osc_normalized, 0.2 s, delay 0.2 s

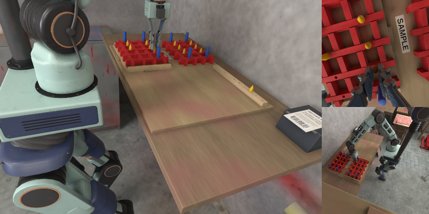R 403 348 951, 1 -1 -100, 100 0 1, 13. Base. Camera 64 -506 1273, 35 73 -59, 93 -36 10

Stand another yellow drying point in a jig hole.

[-0.001, -0.001, -0.033, 0.000, 0.000, 0.000, 1.00, 0.000, 0.000, 0.000]
